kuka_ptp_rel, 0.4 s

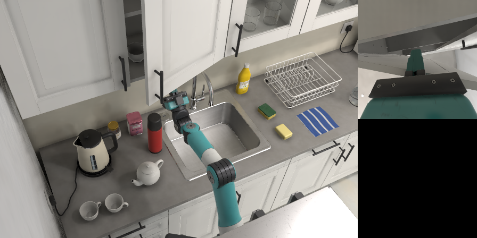R joints -1 20 85 0 -63 0, 820 -86 585, 67 2 74, -3 100 0, 0. Torso joints 687. Camera -291 448 1784, 58 -30 -76, -43 -90 3

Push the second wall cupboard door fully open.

PTP_REL {A1 3.36, A2 -9.21, A3 12.88, A4 1.20, A5 -3.51, A6 0.54}
